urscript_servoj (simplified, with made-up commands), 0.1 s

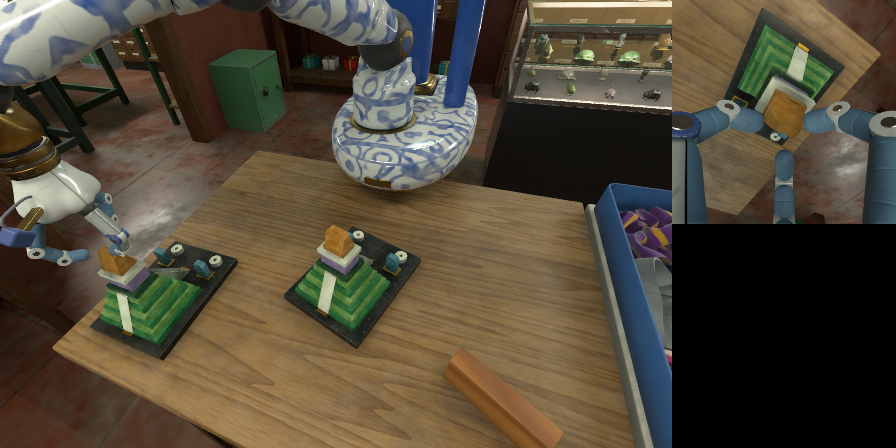R joints 21 57 -15 50 13 74 56, 611 -285 977, 0 1 -100, 2 -100 -1, 39, tips 0 -28 133, 23 13 133, -24 14 132. Torso joints 571. Base. Camera 777 189 1318, -65 -31 -69, -37 93 -7
servoj([0.3706, 1.0031, -0.2624, 0.8671, 0.2320, 1.3002, 0.9711])
rq_move(185)
set_thumb([0.000, -0.028, 0.133])
set_index([0.023, 0.013, 0.133])
set_middle([-0.024, 0.014, 0.132])
set_torso([0.571])
set_base([0.000, 0.000, 0.0000])

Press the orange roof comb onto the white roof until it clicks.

servoj([0.3712, 1.0022, -0.2625, 0.8622, 0.2317, 1.3077, 0.9718])
rq_move(201)
set_thumb([0.000, -0.022, 0.133])
set_index([0.019, 0.011, 0.133])
set_middle([-0.020, 0.012, 0.132])
set_base([0.000, 0.000, -0.0001])
